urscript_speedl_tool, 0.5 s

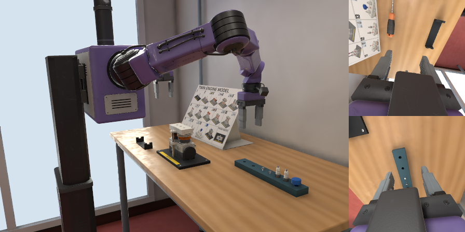R 278 249 1059, -1 100 0, 91 0 42, 64. L -59 175 1449, 0 100 0, -91 0 -43, 66. Base. Camera 416, -1 19 98, 100 4 0

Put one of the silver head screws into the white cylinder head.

speedl(in_tool([-0.120, 0.103, 0.137, 0.00, 0.00, 0.00]), a=5) # right
rq_move(81) # right
speedl(in_tool([0.000, 0.000, 0.000, 0.00, 0.00, 0.00]), a=5) # left
rq_move(77) # left
set_base([0.000, 0.000, 0.000])
